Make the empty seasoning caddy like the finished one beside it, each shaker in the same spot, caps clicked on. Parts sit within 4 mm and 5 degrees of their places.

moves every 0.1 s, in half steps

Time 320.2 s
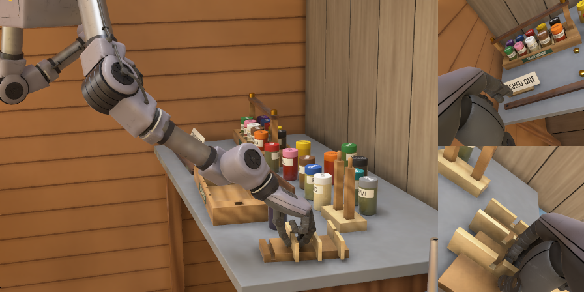C513 R539633584505600501599495509007t515534624i521556626m505556625r489540566l473538559e444542573 L420576785500600500419500442096t515512623i526395624m505394625r484394622l460398603e342562727

Rt500504500i499494500m500495500
Rt500506498i500496498m500497498
Rt502520492i499491495m500492494r500500498l500500498
Rt504532485i499485492m500486491r500500497
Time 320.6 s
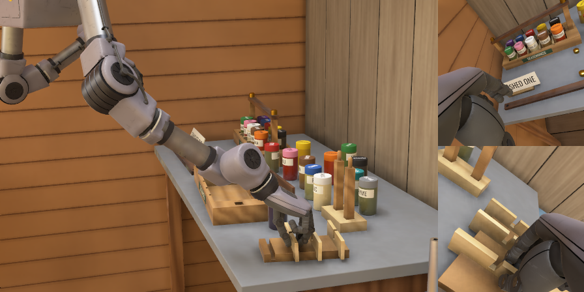C513 R538633584505600501599495509003t515536624i521554625m505554625r489540565l473538559e444542573 L420576785500600500419500442096t515512623i526395624m505394625r484394622l460398603e342562727

Rt504533483i499483492m500485491r500500497l500500497
Ri499482492m500484491r500500497
R500498500t505531484r500500497l500500498
R501490499r500500497l500500498
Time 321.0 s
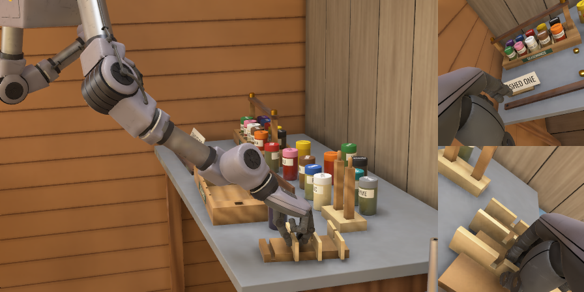C513 R538633584505600501599495509002t515537623i521554625m505554625r489540561l473538556e444542573 L420576785500600500419500442096t515512623i526395624m505394625r484394622l460398603e342562727

R500478500i498481491r500501497l500500498
R500458503
R498444507499496499500r500501497l500501498
R494434525499488499500
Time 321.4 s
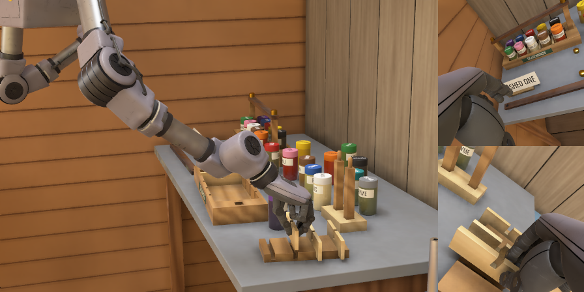C513 R538625585506600500599494510002t515537623i521554625m505554625r488541558l473538553e444536567 L420576785500600500419500442096t515512623i526395624m505394625r484394622l460398603e342562727

R486430546500480500500
R482436570500472500500r500501499l500501499
R476446584500464500500
R473460593500460500500
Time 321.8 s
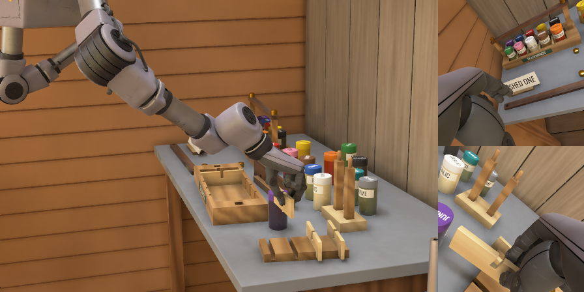C513 R535612598506600500595494529001t515538623i521554625m505554625r488542556l472539552e445525558 L420576785500600500419500442096t515512623i526395624m505394625r484394622l460398603e342562727

R473470598499458501500r500501500l500501499
R473482601499458501500
R471490606500456500500
R471496606501456501500
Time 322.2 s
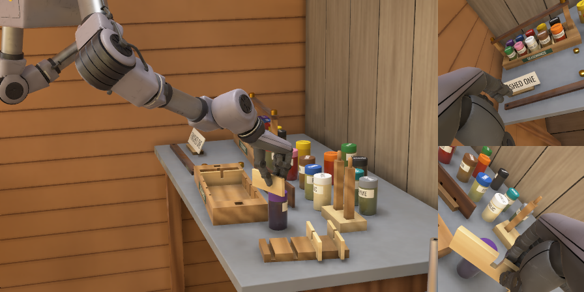C513 R530607616506600501584495553001t515538623i521554625m505554625r488543556l472540551e444529561 L420576785500600500419500442096t515512623i526395624m505394625r484394622l460398603e342562727

R472498604500456500500
R471500606500454500500
R471506606500454500500
R472512604500456500500
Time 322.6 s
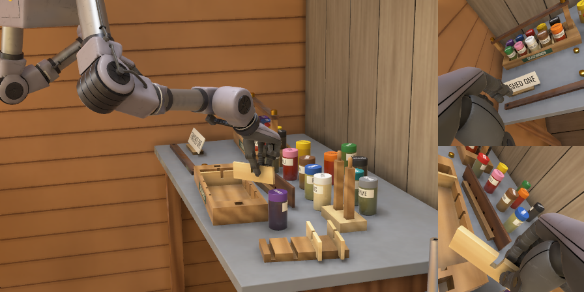C513 R523608641506600502560495580001t515538623i521554625m505554625r488543556l472540551e442544574 L420576785500600500419500442096t515512623i526395624m505394625r484394622l460398603e342562727

R472516604500456500500
R471518603499456501500
R473518601500456500500
R474518603500456500500
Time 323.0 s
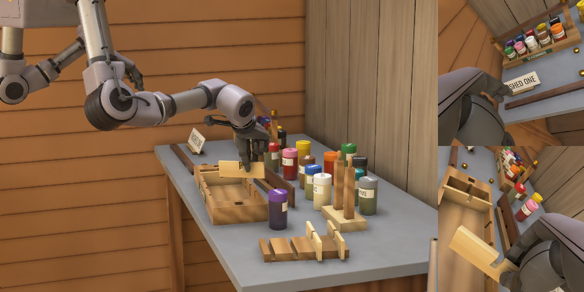C513 R517611663505600504531495595001t515538623i521554625m505554625r488543556l472540551e440557596 L420576785500600500419500442096t515512623i526395624m505394625r484394622l460398603e342563727

R473518601499456499500
R472518604499458499500
R474520600499458501500
R476522593499462501500
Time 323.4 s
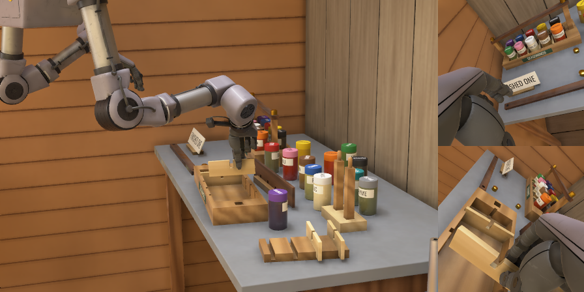C513 R511616685504600504500496600001t515538623i521554625m505554625r488543556l472540551e441563621 L420576785500600500419500442096t515512623i526395624m505394625r484394622l460398603e342563727

R479522576499468499500
R483522549500478500500
R492518527500488500500
R500510508
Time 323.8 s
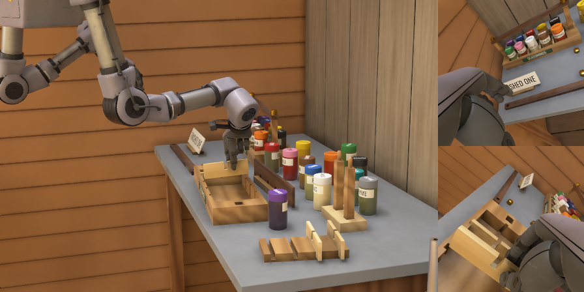C513 R508620697504600505483496598001t515538623i521554625m505554625r488543556l472540551e443563634 L420576786500600500419500442096t515512623i526395624m505394625r484394622l460398603e342562727

hold
hold
hold
R500500500
R499500499504498501500
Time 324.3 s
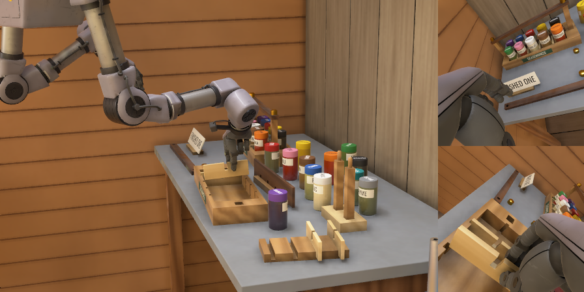C513 R508620697504600505482496598001t515538623i521554625m505554625r488543556l472540551e443563635 L420576785500600500419500442096t515512623i526395624m505394625r484394622l460398603e342562727

R499498499506494503500
R500500497
R500504497501498501500
R499508499
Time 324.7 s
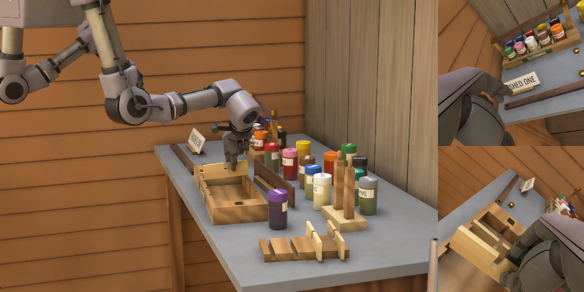C513 R507621697502600507480493598001t515538623i521554625m505554625r488543556l472540551e444563633 L420576786500600500419500442096t515512623i526395624m505394625r484394622l460398603e342562727

R499508499
hold
R499504499t504530485i498480490
R499504499
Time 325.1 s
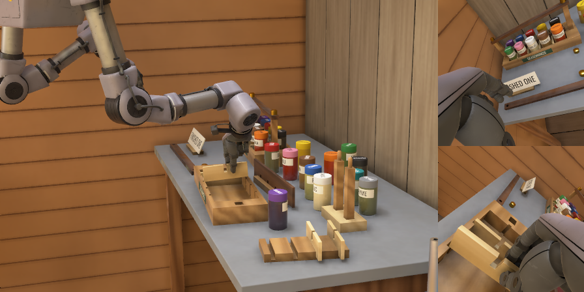C513 R507622697502600508480493598001t515538623i521554625m505554625r488543556l472540551e444563633 L420576785500600500419500442096t515512623i526395624m505394625r484394622l460398603e342562727

R499504501
R497504503
R497504500
R500502497
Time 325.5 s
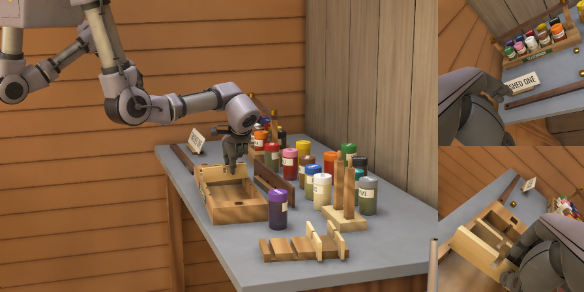C513 R506623697502600508480493598001t515537623i521554625m505554625r488543556l472540551e443563634 L420576786500600500419500442096t515512623i526395624m505394625r484394622l460398603e342562727

R500502497
R501502501
R500504503500500503500
R501504501
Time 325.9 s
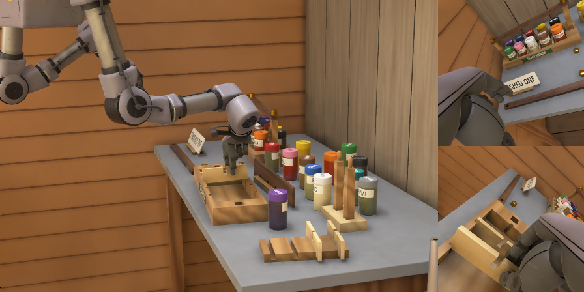C513 R507623697502600508480493598001t515537623i521554625m505554625r488543556l472540551e444563634 L420576785500600500419500442096t515512623i526395624m505394625r484394622l460398603e342562727

R503506500
R501504499
hold
hold
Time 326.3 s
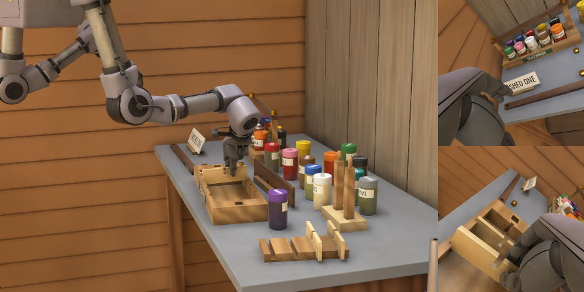C513 R507624697501600508480493598001t515537623i521554625m505554625r488543556l472540551e444563634 L420576785500600500419500442096t515512623i526395624m505394625r484394622l460398603e342562727

hold
R501504499499500501500
R501510499500500503500
R503512500
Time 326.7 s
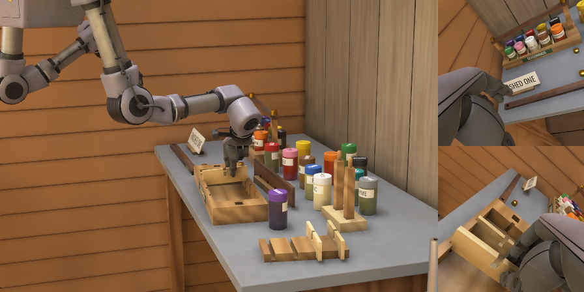C513 R507625697500600507480493598001t515537623i521554625m505554625r488543556l472540551e445563634 L420576786500600500419500442096t515512623i526395624m505394625r484394622l460398603e342562727

R501512499
R501512499
R501514499
R503514500499500501500
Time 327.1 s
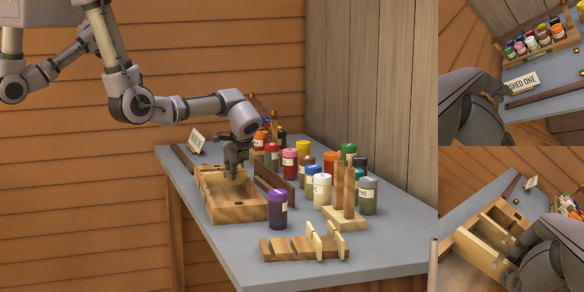C513 R507628697500600508480492598001t515538623i521554625m505554625r488543556l472540551e446563634 L420576786500600500419500442096t515512623i526395624m505394625r484394622l460398603e342562727

R503512500
R503510500500500503500
R503512500
R501512499500500503500
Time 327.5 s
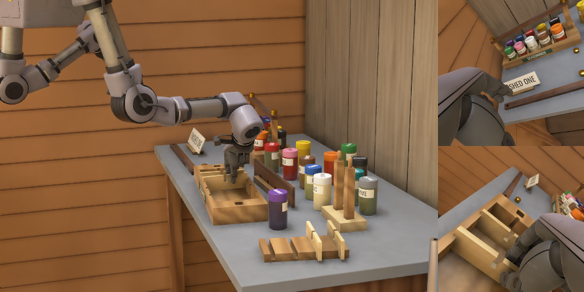C513 R507630697498600507480492598001t515537623i521554625m505554625r488543556l472540551e447562635 L420576785500600500419500442096t515512623i526395624m505394625r484394622l460398603e342562727

R500498500500500500500
R501492499
hold
hold
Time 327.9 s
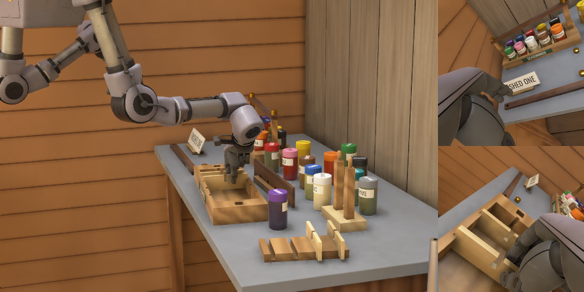C513 R507630697498600507480492598001t515537623i521554625m505554625r488543556l472540551e447562635 L420576786500600500419500442096t515512623i526395624m505394625r484394622l460398603e342562727

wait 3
R501502499
R501506499499500501500
R501510499
R501512499499500501500
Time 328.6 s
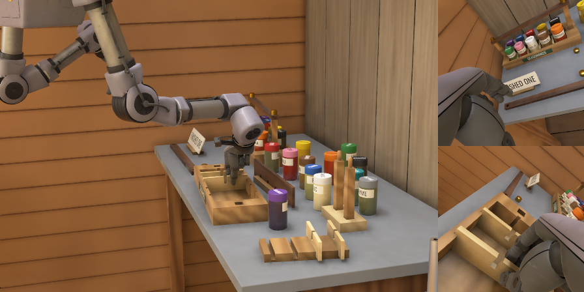C513 R507631697497600507480493598001t515538623i521554625m505554625r488543556l472540551e448562636 L420576786500600500419500442096t515512623i526395624m505394625r484394622l460398603e342562727

hold
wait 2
Rt503523491i499484493m500488494
Rt501508497i500494498m500496498
Rt500499500i500501500m500501500
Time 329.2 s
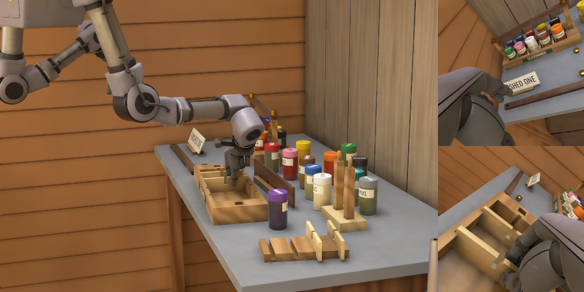C513 R507632697497600507480493598003t515537623i521555626m505555625r488543556l472540551e448562636 L420576786500600500419500442096t515512623i526395624m505394625r484394622l460398603e342562727

hold
hold
Rt500499500i500500499m500500499
Rt500497500i500502500m500502500
Rt500493500i501508500m500508500r500499503l500499502
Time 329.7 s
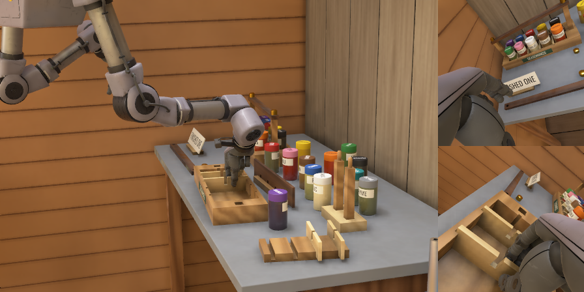C513 R507632696497600507480493598009t515534623i521558625m505558625r488543556l472540551e448562636 L420576785500600500419500442096t515512623i526395624m505394625r484394622l460398603e342562727

Rt500492501i501511500m500511500r500498506l500499504
Rt500495501i501507500m500507500r500497507l500499504
Ri500502500r500498506l500499505
Rr500499504l500499504
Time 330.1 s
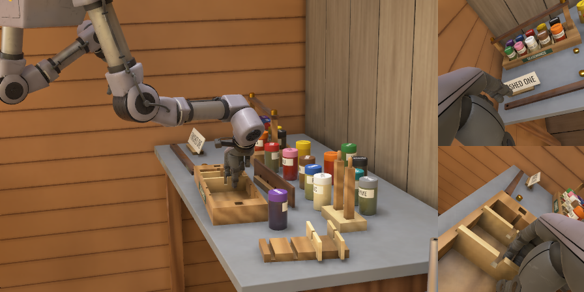C513 R507632696497600507480493598024t515527624i522566625m505566625r489540564l473538557e448562636 L420576785500600500419500442096t515512623i526395624m505394625r484394622l460398603e342562727

R500494500l500499504
R500464500r500500501
R503434494500502500500
R510428479500510500500
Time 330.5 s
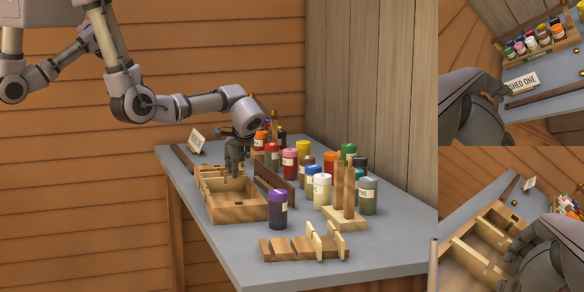C513 R508623696497600507481493598024t515527624i522566625m505566625r489540566l473538560e447562634 L420576786500600500419500442096t515512623i526395624m505394625r484394622l460398603e342562727

R516440459499518501500
R525460431499528501500
R534480412500536500500
R539490399500542500500
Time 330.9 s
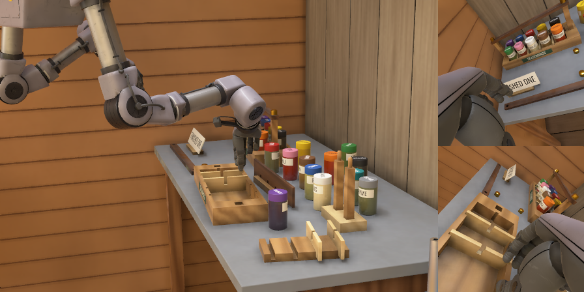C513 R514615681498600507503494600024t515527624i522566625m505566625r489540566l473538560e446562619 L420576785500600500419500442096t515512623i526395624m505394625r484394622l460398603e342562727

R539492399500544500500
R539492399499544501500
R540494398499544501500
R539494402500542500500
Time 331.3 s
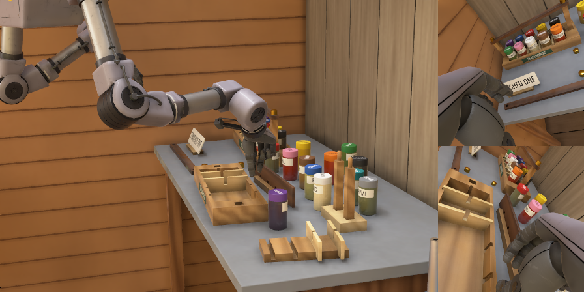C513 R522614660499600506534495594024t515527624i522566625m505566625r489540566l473538560e446556596 L420576785500600500419500442096t515512623i526395624m505394625r484394622l460398603e342562728

R539494402499544499500
R539494399499544499500
R539494402499542499500
R540496400499542499500
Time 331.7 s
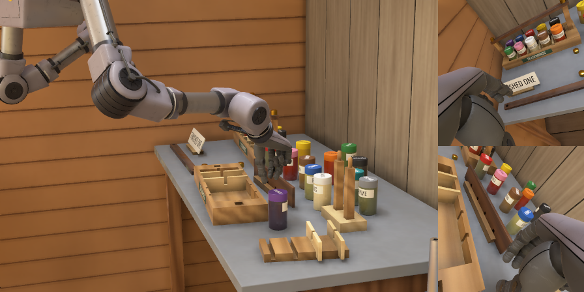C513 R530612639501600505562495579024t515527624i522566625m505566625r489540566l473538560e448546579 L420576785500600500419500442096t515512623i526395624m505394625r484394622l460398603e342562728

R539498399499544499500
R539504399497544500500
R539512402497542500500
R539522405499542499500
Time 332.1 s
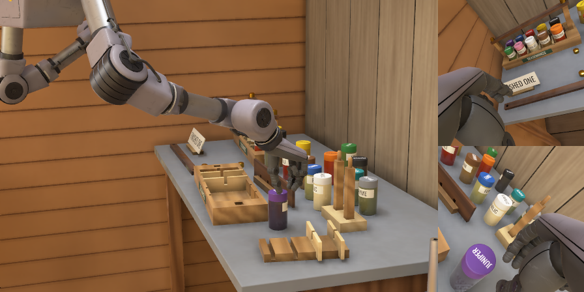C513 R539613618503600504583496556024t515527624i522566625m505566625r489540566l473538560e449537569 L420576785500600500419500442096t515512623i526395624m505394625r484394622l460398603e342562727

R537528403499542499500
R536530402497542500500
R537530403497542500500
R536530407497542500500
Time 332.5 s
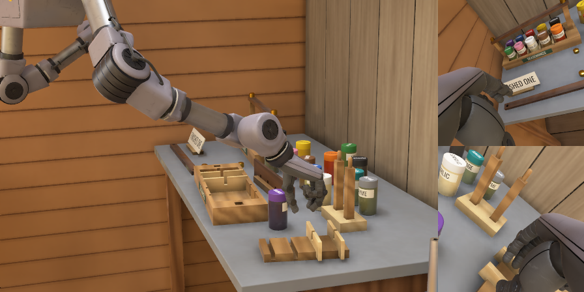C513 R547619597503600502596496529024t515527624i522566625m505566625r489540566l473538560e451536569 L420576785500600500419500442096t515512623i526395624m505394625r484394622l460398603e342562727

R533530416497538500500
R525524434497530500500
R516516456499520499500
R509508480499510499500
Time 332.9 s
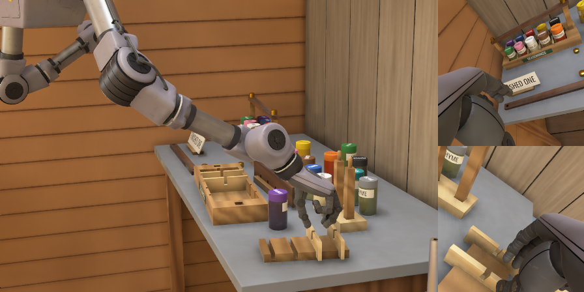C513 R551623585504600501599496510024t515527624i522566625m505566625r489540566l473538560e453538572 L420576785500600500419500442096t515512623i526395624m505394625r484394622l460398603e342562727

hold
R500502500
hold
hold
hold
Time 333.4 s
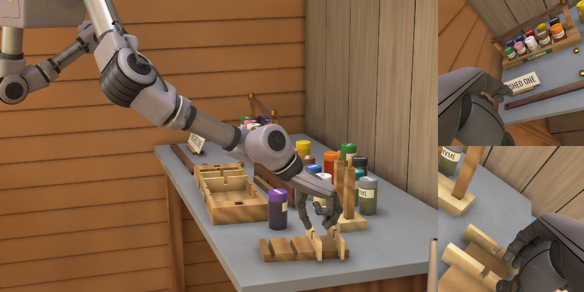C513 R551623585504600501599496509024t515527624i522566625m505566625r489540566l473538560e453539573 L420576785500600500419500442096t515512623i526395624m505394625r484394622l460398603e342562727

R499502501
hold
hold
hold
R499516501t500504500i500496500m500497500
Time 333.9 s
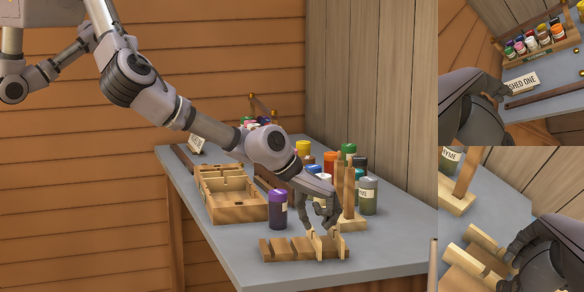C513 R551623585504600501599496509024t515527624i522566625m505566625r489540566l473538560e453539573 L420576785500600500419500442096t515512623i526395624m505394625r484394622l460398603e342562727

R497530500t500505500i500495500m500495500
R497538503t500505500i499495500
R500538500t500505500i499494500m500495500
R500530500499500499500t500504500i499494500m500495500
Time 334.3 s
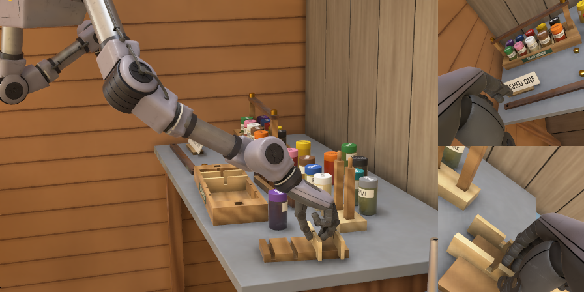C513 R551631585504600501599496509012t515533624i522560626m505561625r489540566l473538560e454543579 L420576785500600500419500442096t515512623i526395624m505394625r484394622l460398603e342562727

R500518500t500504500i499494500m500495500
R501510499t500504500i499494500m500495500
Rt500500499i500499499m500495500
Rm500497500
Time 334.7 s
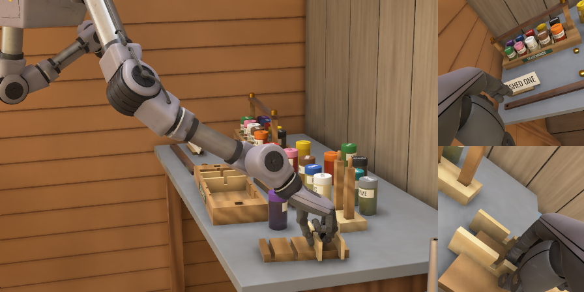C513 R551633585505600500599495509005t515535625i521555626m505555626r489540566l473538560e455545582 L420576785500600500419500442096t515512623i526395624m505394625r484394622l460398603e342562727

Rt501516495i499491497m500495497r500500499l500500499
Rt503529489i499484495m500490494r500500497l500500497
Rt505537482i498479491m500485490
Rm500484490r500500497l500500497
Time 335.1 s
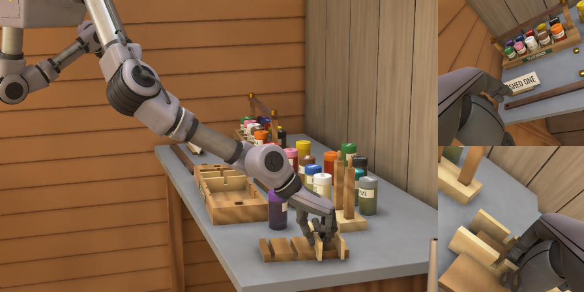C513 R551633585505600500599495509002t514538624i521554626m505554625r489540563l473538557e455545582 L420576785500600500419500442096t515512623i526395624m505394625r484394622l460398603e342562727

Ri498478490r500500497
R500498500l500500498
R499490499r500500497l500500498
R499478499
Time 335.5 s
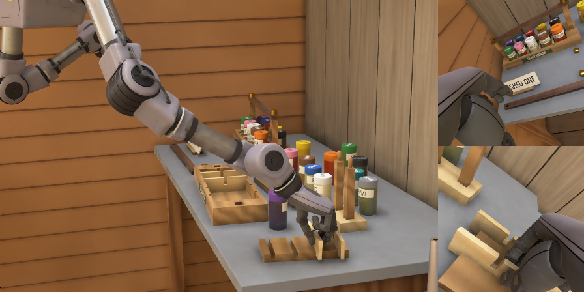C513 R551632585505600500599495510001t514538624i521554626m505554625r489540560l473538554e454545581 L420576786500600500419500442096t515512623i526395624m505394625r484394622l460398603e342562727

R500458500r500501497l500501498
R500438503500498500500
R494426517500490500500
R484424535500482500500r500501499l500501498
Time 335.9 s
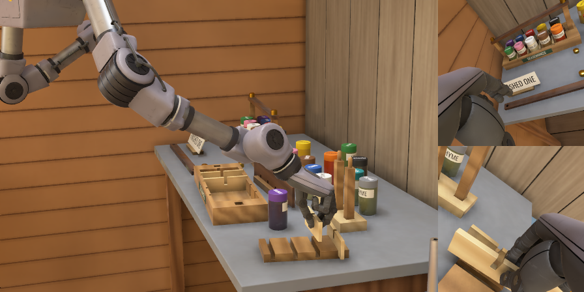C513 R551620586505600500599495512001t514538624i521554626m505554625r488541557l473539553e452537571 L420576785500600500419500442096t515512623i526395624m505394625r484394622l460398603e342562727

R473434559500472500500
R466444580500462500500
R460458591501454501500t506535482r500501499l500501500
R457470597501452501500
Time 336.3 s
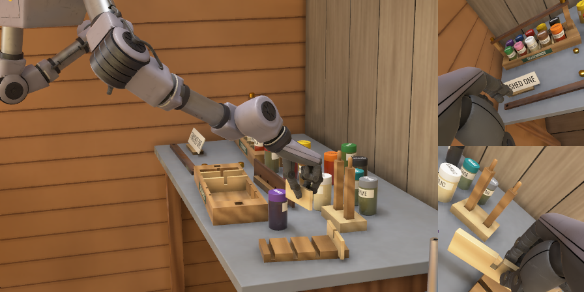C513 R545610599505600500594495532001t514538624i521554626m505554625r488542556l472539551e452527562 L420576785500600500419500442096t515512623i526395624m505394625r484394622l460398603e342562727

R457484600500450500500
R456494601500450500500
R456498601501450499500
R457500602501448499500
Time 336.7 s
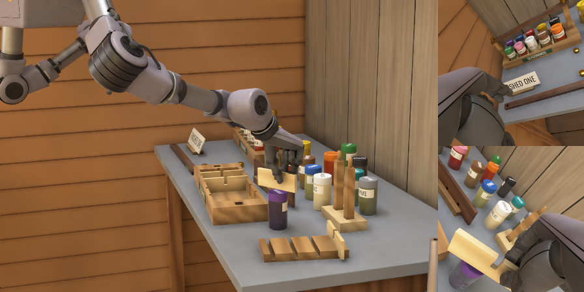C513 R535607622506600501574495567001t514538624i521554626m505554625r488543555l472540551e450531564 L420576785500600500419500442096t515512623i526395624m505394625r484394622l460398603e342562727

R457504602500448500500
R457506605500448500500
R457510605501448501500
R458516601501450501500
